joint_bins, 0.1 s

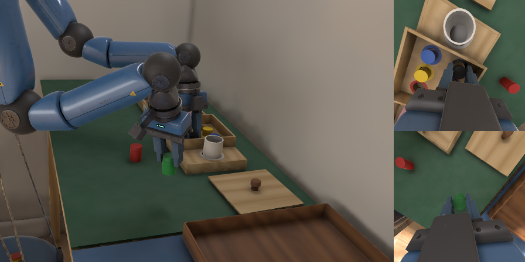R joints 28 4 117 19 -114 -65, 441 -335 111, 22 22 -95, 72 -70 1, 31. L joints -29 33 64 9 -86 -43, 579 -97 50, 8 -23 -97, -95 -31 -1, 31. Torso joints 657. Base. Camera 156 -1178 563, 35 85 -39, 94 -33 11

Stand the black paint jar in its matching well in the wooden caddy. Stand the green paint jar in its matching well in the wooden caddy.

128 128 128 128 128 128 75 128 128 127 128 129 128 75 128 128 128 128
